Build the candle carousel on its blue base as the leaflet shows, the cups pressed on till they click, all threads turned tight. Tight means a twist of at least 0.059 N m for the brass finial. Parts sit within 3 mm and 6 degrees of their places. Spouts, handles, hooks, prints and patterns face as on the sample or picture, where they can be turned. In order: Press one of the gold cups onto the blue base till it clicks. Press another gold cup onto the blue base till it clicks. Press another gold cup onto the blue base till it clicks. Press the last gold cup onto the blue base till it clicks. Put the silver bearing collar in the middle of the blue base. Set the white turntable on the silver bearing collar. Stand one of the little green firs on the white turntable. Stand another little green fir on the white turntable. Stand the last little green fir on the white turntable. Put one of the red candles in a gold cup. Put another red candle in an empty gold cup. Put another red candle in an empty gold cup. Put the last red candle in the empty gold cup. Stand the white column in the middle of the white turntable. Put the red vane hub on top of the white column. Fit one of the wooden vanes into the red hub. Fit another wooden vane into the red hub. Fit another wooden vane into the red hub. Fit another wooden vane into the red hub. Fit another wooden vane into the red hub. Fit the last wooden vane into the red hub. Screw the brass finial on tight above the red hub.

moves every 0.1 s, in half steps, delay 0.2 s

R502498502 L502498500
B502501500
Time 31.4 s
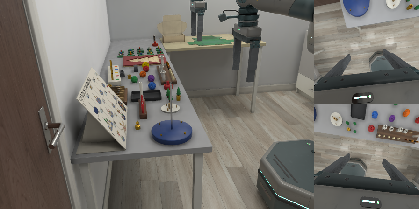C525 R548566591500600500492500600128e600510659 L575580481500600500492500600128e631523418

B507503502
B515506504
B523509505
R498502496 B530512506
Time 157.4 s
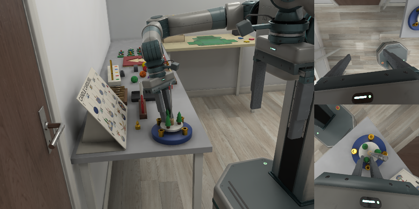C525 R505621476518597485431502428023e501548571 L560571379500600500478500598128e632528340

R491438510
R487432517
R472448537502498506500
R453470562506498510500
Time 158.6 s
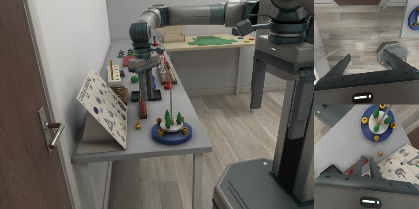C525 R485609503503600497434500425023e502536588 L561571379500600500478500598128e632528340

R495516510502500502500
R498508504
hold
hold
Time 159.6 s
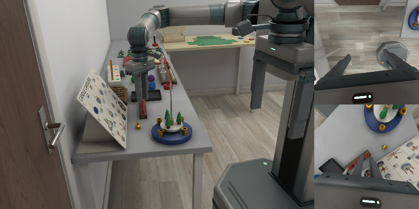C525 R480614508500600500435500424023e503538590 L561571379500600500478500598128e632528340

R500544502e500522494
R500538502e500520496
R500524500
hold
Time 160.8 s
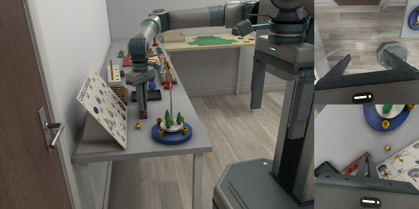C525 R480623508500600500435500424010e503543589 L560571379500600500478500598128e632528340

R500498502500500500496
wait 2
R502480502
R502458502
R502438502
R502428502500498500500
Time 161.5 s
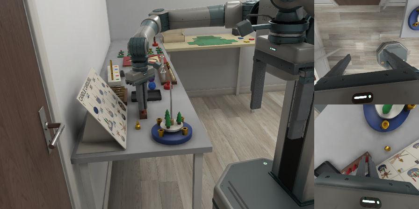C525 R480622508500600500435500424010e503542589 L560571379500600500478500598128e632528340

R504432500500488500500
R508442494500478500500
R517458479500466500500
R526470463500460500500
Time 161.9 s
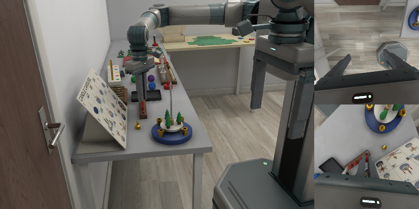C525 R480611508500600500438500422010e503537590 L561571379500600500478500598128e632528340

R535482448500458500500
R539488442500456500500
R541492440500456500500
R541494440498456500500
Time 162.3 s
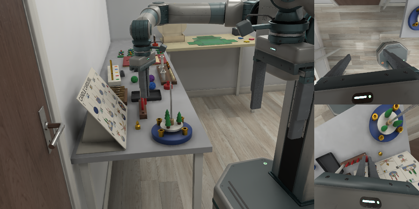C525 R484606501500600500457500410010e502534585 L561571379500600500478500598128e632528340

R543496440498456500500
R543500440498458500500
R539504442500460500500e495502442
R535510448500462500500e497502446 Le496500500
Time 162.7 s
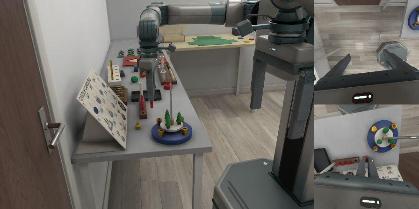C525 R491605490499600500483500402010e501533576 L560571379500600500478500598128e632528340

R526512463500470500500
R519516477498480500500
R509512490498490500500
R506512496
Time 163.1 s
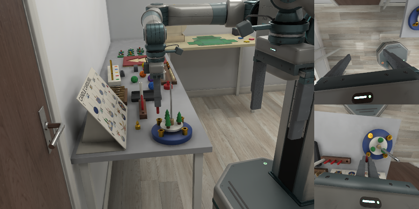C525 R497607482499600500503500400010e500534567 L561572379500600500478500598128e632528340

R504510498
hold
R502504500500500500500
hold
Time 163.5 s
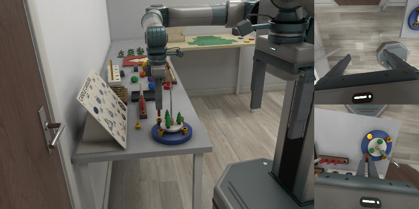C525 R497610481500600499506499400010e500535566 L560571379500600500478500598128e632528340

hold
hold
R502502502502500500500
R500506502502500498500
R500510502
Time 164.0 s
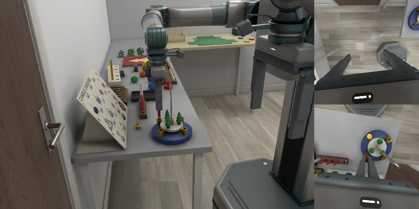C525 R497610480500600500506500400010e500536566 L561571379500600500478500598128e632528340

R500510502
R502512502
R502512502
hold
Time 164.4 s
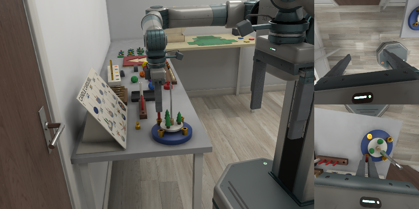C525 R497612480501600501506500400010e500537565 L560571379500600500478500598128e632528340

hold
R500512502
R502520502
R502528502
R502530504
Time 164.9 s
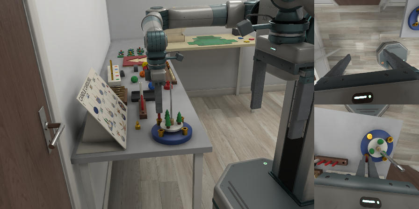C525 R497613480501600500506500400010e500537565 L561571379500600500478500598128e632528340

R502530504
hold
hold
hold
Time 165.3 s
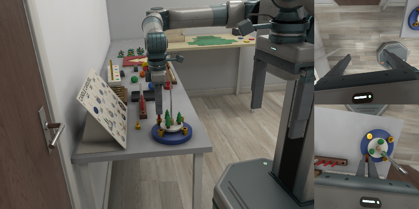C525 R497614480500600500506500400010e500538565 L561571379500600500478500598128e632528340

hold
R502528504
R502532504
hold
hold
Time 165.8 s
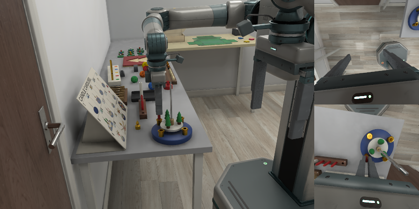C525 R497615480500600500506500400009e500539565 L561571379500600500478500598128e632528340

hold
hold
R502512504
R502502504500500500510
R502498504500500500509
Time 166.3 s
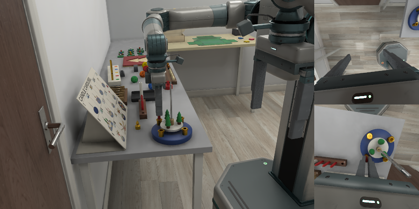C525 R497616480500600500506500400009e500539565 L561571379500600500478500598128e632528340

hold
R502492502500500500500
hold
hold
